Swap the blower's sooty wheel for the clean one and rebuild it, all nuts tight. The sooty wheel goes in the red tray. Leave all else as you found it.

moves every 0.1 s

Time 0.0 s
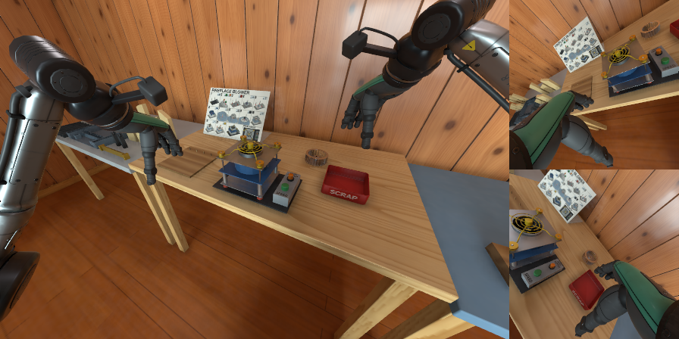C534 R563537351500600501507499600096t515488623i521606624m504606625r487607622l472604602e609538275 L452550336500600499492499400096t515512623i521394624m504394625r487393622l472396602e404564280 E505522

hold
E499510
E498533
E496558
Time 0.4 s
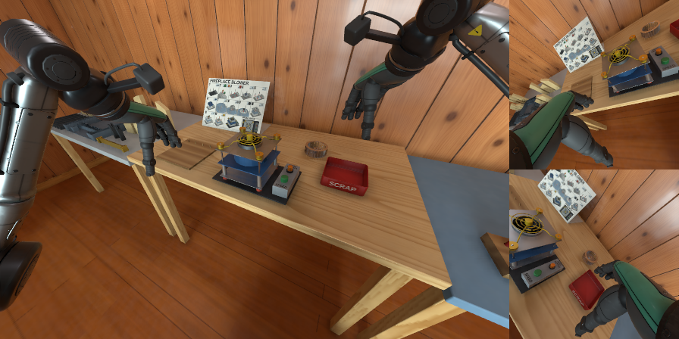C538 R562536352500600501507499600096t515488623i521606624m504606625r487607622l472604602e609536276 L451549337500600499492499400096t515512623i521394624m504394625r487393622l472396602e404563280 E505527

E495571
E496562
hold
hold
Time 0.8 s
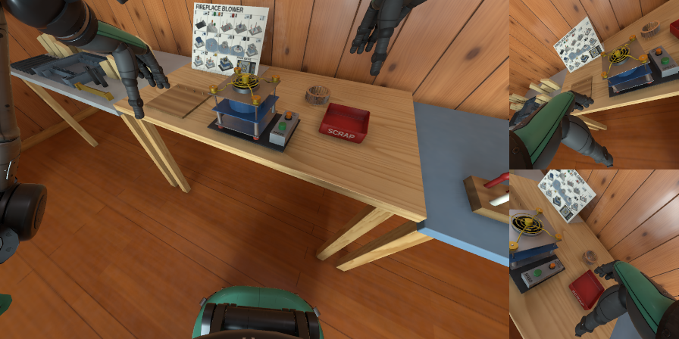C552 R561532356500600501505499600096t515488623i521606624m504606625r487607622l472604602e608532280 L450545339500600499494499400096t515512623i521394624m504394625r487393622l472396602e403559282 E504540

hold
hold
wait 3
R500497499e501495498 L500497499
R500488498501500500500e503482494 L500489499e500490498
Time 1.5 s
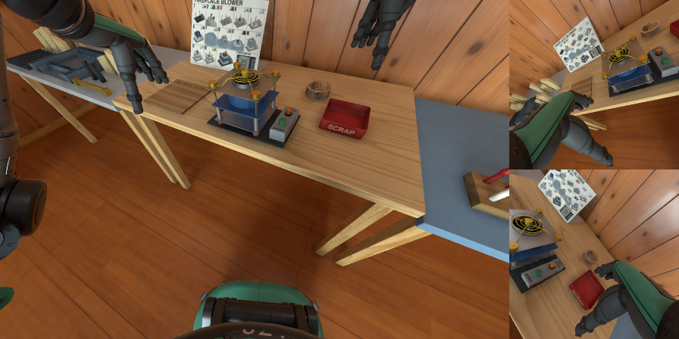C553 R561532356500600500505500600096t515488623i521606624m504606625r487607622l472604602e608532280 L450545340500600499494499400096t515512623i521394624m504394625r487393622l472396602e403559282 E504541

R500478498e504469490 L500480498501500500500e501481496
R500474498e502464490 L500474497e502476495
R500475499e500466491 L500475498e502475495
R500481500e500471492 L500481501e502478494
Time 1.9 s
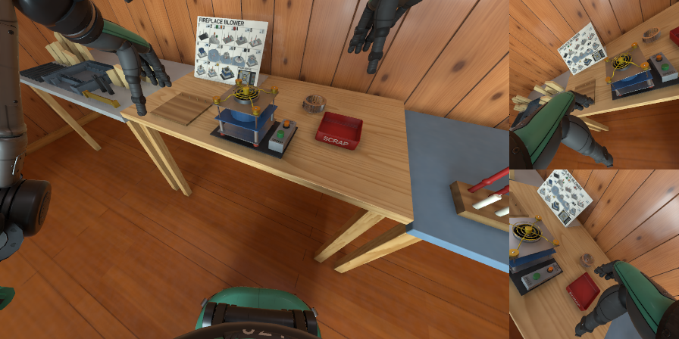C550 R561531359500600501505499600096t515488623i521606624m504606625r487607622l472604602e609526280 L450544343500600500494500400096t515512623i521394624m504394625r487393622l472396602e404557284 E504541

R501489502e500476492 L500488502499500500500e501482492
R501498502499500500500e501486495 L500496502e501492494
R500502501 L500501501
hold
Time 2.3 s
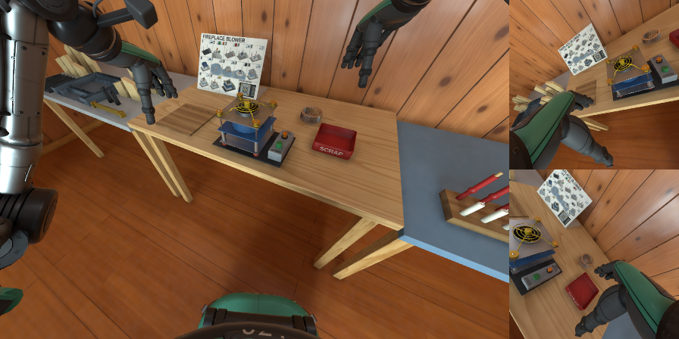C548 R561535363500600500505500600096t515488623i521606624m504606625r487607622l472604602e610527282 L450548347500600499494499400096t515512623i521394624m504394625r487393622l472396602e405561286 E504541

hold
hold
hold
L500499499 B502500500
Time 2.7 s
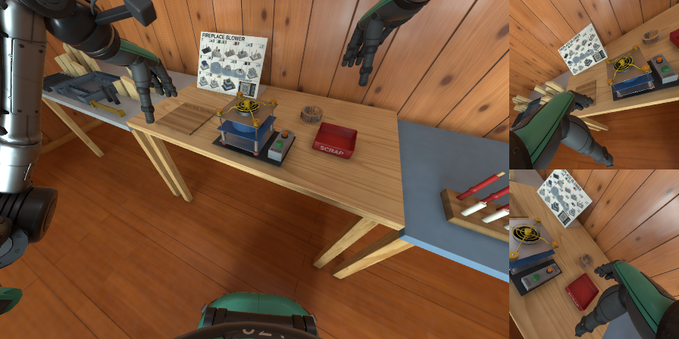C549 R561535363500600500505500600096t515488623i521606624m504606625r487607622l472604602e610527282 L450548346500600499494499400096t515512623i521394624m504394625r487393622l472396602e405561285 E504541

B507501499
B512502498
B517503498
B522504498
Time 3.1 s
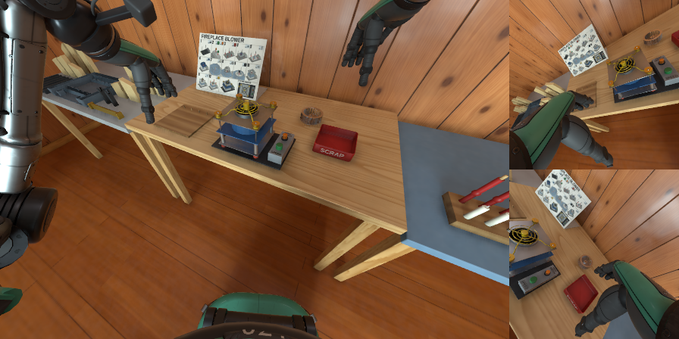C549 R561535363500600501505499600096t515488623i521606624m504606625r487607622l472604602e610527282 L450548347500600499494499400096t515512623i521394624m504394625r487393622l472396602e405561286 E504541

R500500501 B526505497
B529506496
B533506496
B536506495
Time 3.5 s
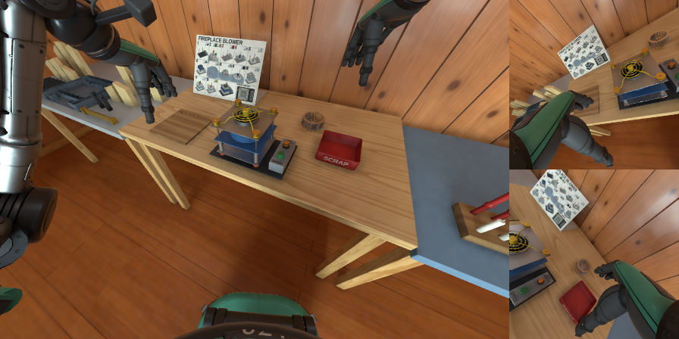C549 R561535363500600501505499600096t515488623i521606624m504606625r487607622l472604602e610527282 L450548347500600499494499400096t515512623i521394624m504394625r487393622l472396602e405561286 E504541

B537506495
B538507495
B539507495
B539507495
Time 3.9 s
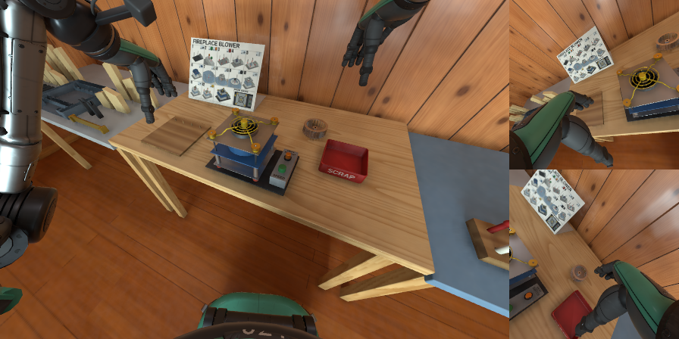C549 R561535363500600500505500600096t515488623i521606624m504606625r487607622l472604602e610527282 L450548346500600499494499400096t515512623i521394624m504394625r487393622l472396602e405561285 E504541

B538507496
B537507496
B535506495
B531505496
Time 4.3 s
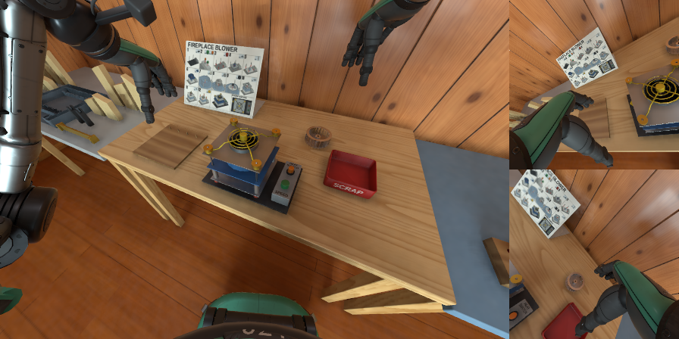C549 R561535363500600500505500600096t515488623i521606624m504606625r487607622l472604602e610527283 L450548346500600499494499400096t515512623i521394624m504394625r487393622l472396602e405561287 E504541

B528505497
B524504497
B520504497
B515503498
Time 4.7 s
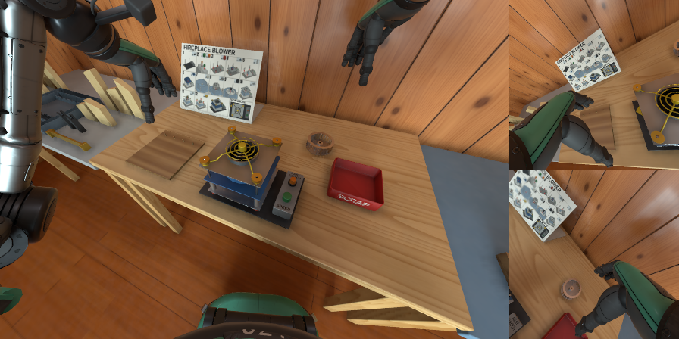C549 R561535363500600500505500600096t515488623i521606624m504606625r487607622l472604602e610527281 L450548346500600499494499400096t515512623i521394624m504394625r487393622l472396602e405561285 E504541

B510502499
hold
hold
hold
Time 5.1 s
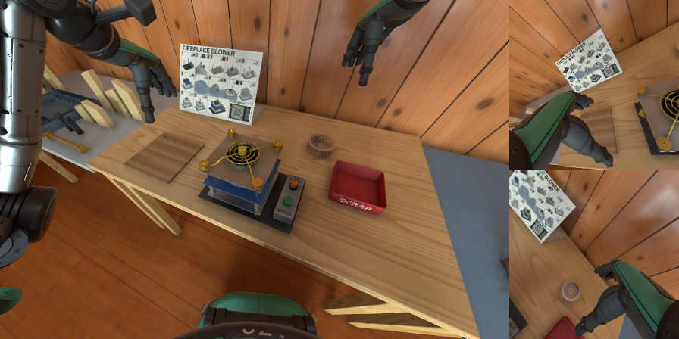C549 R561535363500600500505500600096t515488623i521606624m504606625r487607622l472604602e610527281 L450548346500600499494499400096t515512623i521394624m504394625r487393622l472396602e405561285 E504541

hold
hold
hold
hold
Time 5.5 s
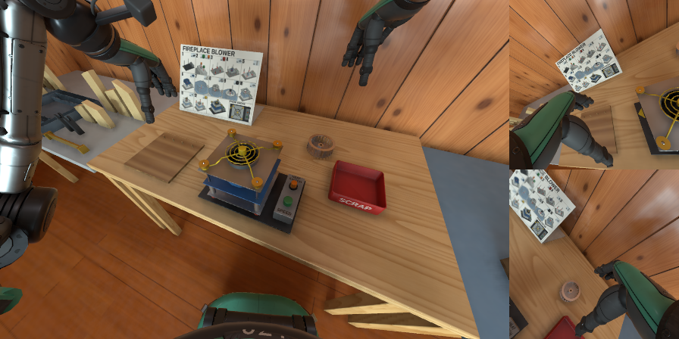C549 R561535363500600500505500600096t515488623i521606624m504606625r487607622l472604602e610527281 L450548346500600499494499400096t515512623i521394624m504394625r487393622l472396602e405561285 E504541

Li501500500r500513502l500503502
Li502500500m501500500r501546492l502524507
Li502500500m502500500r502561468l506556494
Lr502549450l507561465
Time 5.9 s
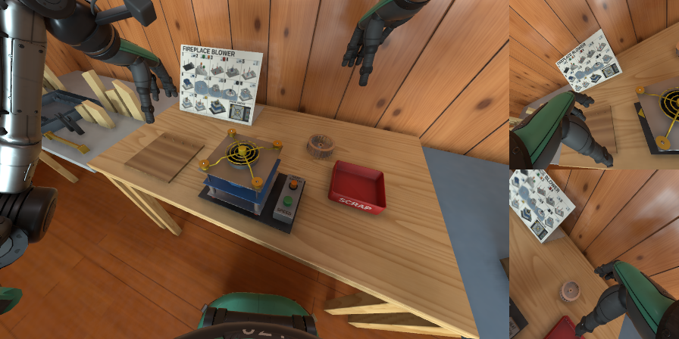C549 R561535363500600500505500600096t515488623i521606624m504606625r487607622l472604602e610527282 L450548346500600499494499400096t515512623i523395624m505394625r488439613l474424609e405561285 E504541

Lr502522458l504538454
Lr501505479l501509465
Ll500500488
Lt500499500i501503501m500501500r500499494l501499495
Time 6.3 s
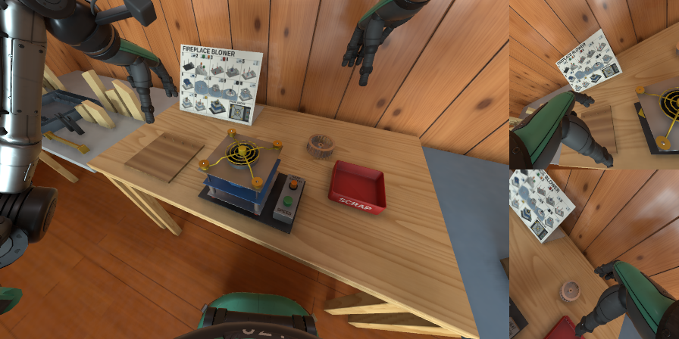C549 R561535363500600500505500600096t515488623i521606624m504606625r487607622l472604602e610527282 L450548346500600499494499400096t515512623i523394624m506394625r490461571l478462562e405561285 E504541

R503502496500502500500 L505500500500505500500t500494501i501510501m500507500e497498499
R506506491500504500500 L512502500500512500500t500489501i500515501m500512500e494494498
R511510485500506500500 L520503500500521500500t500485501i500512500m500512500e490490496
R515514480500509500500 L526505500500528500500t500487500i500511500m500512500e495493499
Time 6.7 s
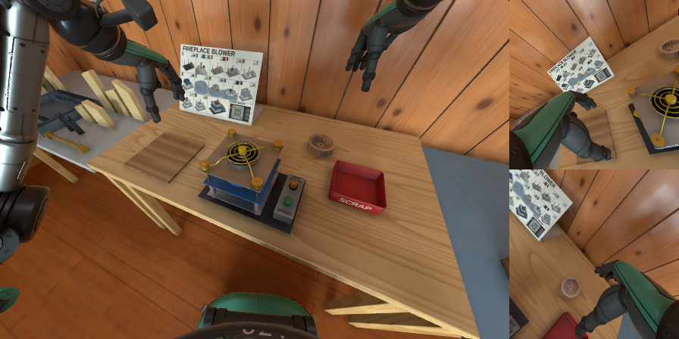C549 R564537359500600501511499599096t515488623i521606624m504606625r487607622l472604602e613528278 L455549347499600499476499403079t515501624i524409626m506405625r490460566l479461560e403558285 E504541

R520518474500511500500 L533506500501535499500t500488500i500511500m500512500e506501505
R524522469499513500500 L539508501500541499500t500487500i500511500m500512500
R526524466499515500500 L542509501500543499500t500487500i500510500m500512500
R527526465499516500500 L542509501500544499500t500495500i500505500m500506500
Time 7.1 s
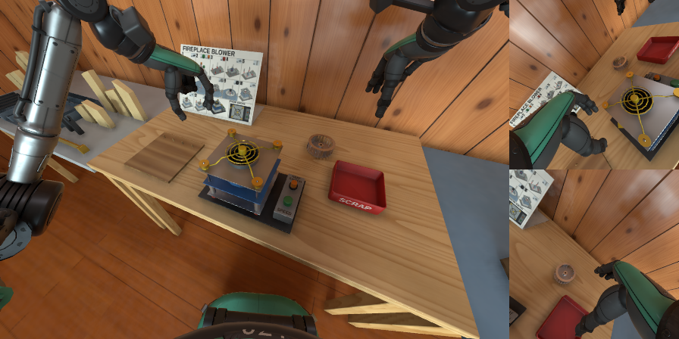C549 R572545348500600501527499596096t515488623i521606624m504606625r487607622l472604602e622532267 L468552347499600499433498426053t515488624i524421626m506418625r490460566l479461560e408559289 E504541

R526525465499516500500 L542508501501545499500t500498500i500504500m500505500
R524522468499515500500 L542508501501545499500t500501500i500501500m500501500
R521520472499512500500 L542509500501544500500t501490499i499506499m500506499r500500499l500500499
R518518476499510500500 L543509500500544500500t500498500i500501500m500502500r501500500e539484521
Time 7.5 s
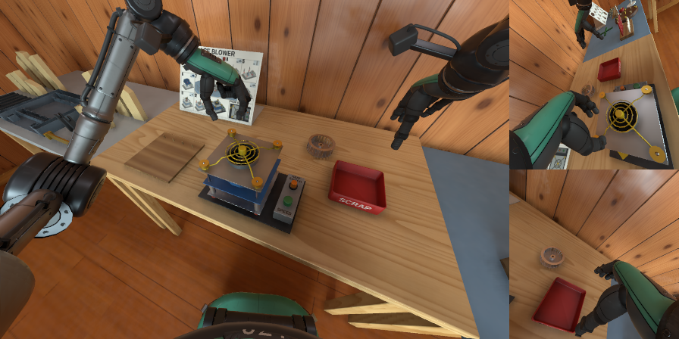C549 R583556334500600501548499588096t515488623i521606624m504606625r487607622l472604602e629533252 L487556347500600499401500484044t515483624i524425626m506424625r490460566l479461560e423558298 E504541

R516515479500509500500 L543509501500545500500t500493499i500504499m500504499r500500499e537474520
R513512482500508500500 L541509501501545500500t499502500i500498500m500499500r500500501e539468518
R510509486499506500500 L540510500501543499500i500498500l500500501e543464516
R507506490499505500500 L538511500501541499500e547460512
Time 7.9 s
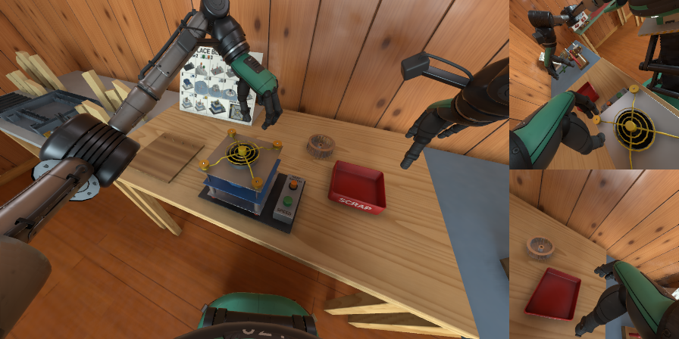C549 R590562325500600500560500580096t515488623i521606624m504606625r487607622l472604602e631533243 L507560348500600499417500556037t515479624i523427625m506426625r490460566l479461559e441544307 E504541

R504504494 L533514501501537500500e551462506
R502501498 L527515502501533500500e555469499
L520515501501526500500r500500499e550479494
L513516501501519500500e541487492
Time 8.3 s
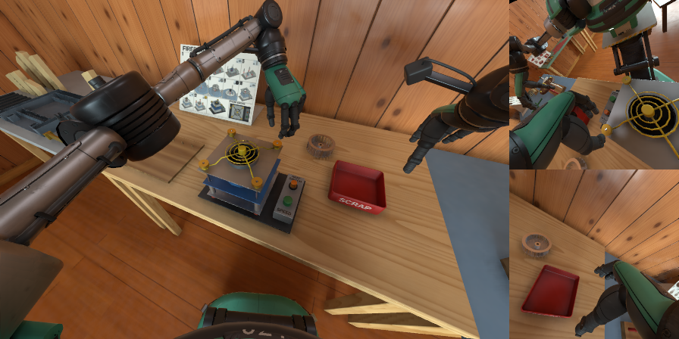C549 R591564324500600500562500579096t515488623i521606624m504606625r487607622l472604602e632533241 L519567348499600499454500589039t515480624i523426625m506426625r490460567l479461560e463531307 E504541

L506514501500512499500e527494492
L502512500500506500500e513499495
L500507500501502500500
hold
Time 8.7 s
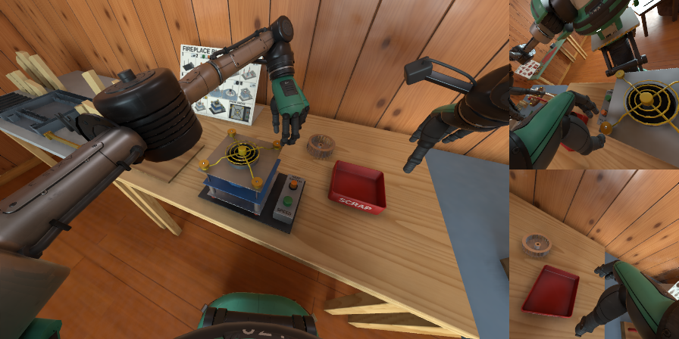C549 R591563324500600500562500579096t515488623i521606624m504606625r487607622l472604602e632533242 L521572348500600500464500593039t515480624i523426625m506426625r490460566l479461560e471530305 E504541

L499500500500500500500
L500500500
hold
hold
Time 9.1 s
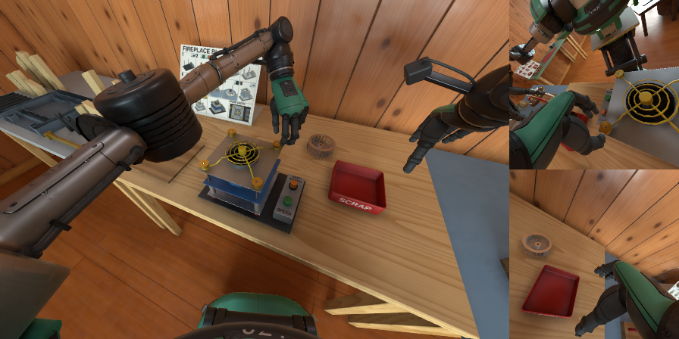C549 R591563324500600500562500579096t515488623i521606624m504606625r487607622l472604602e632533242 L521572348500600500465500594039t515480624i523426625m506426625r490460566l479461560e471530305 E504541

L497504501
L494509502
L495512502
L498512501
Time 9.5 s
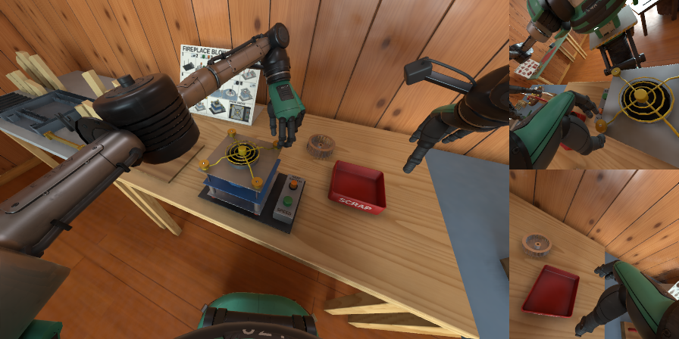C549 R591563324500600500562500579096t515488623i521606624m504606625r487607622l472604602e632533242 L519575349500600500464500593039t515480624i523426625m506426625r490460566l479461560e470531305 E504541

L500510500e499501500
L500507500e498499500
hold
hold
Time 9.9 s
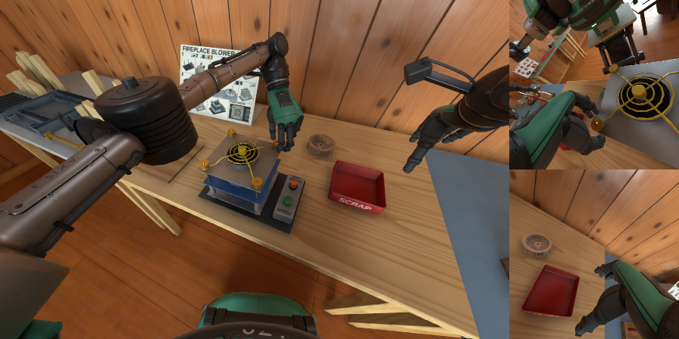C549 R591563324500600500562500579096t515488623i521606624m504606625r487607622l472604602e632533242 L519579349500600500465500593039t515480624i523426625m506426625r490460566l479461560e469532306 E504541

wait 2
Lt500498500i500502500m500502500
Lt500496500i500504500m500504500
Lt500496500i500504500
L500500500500499500500t500496500i500504500m500504500
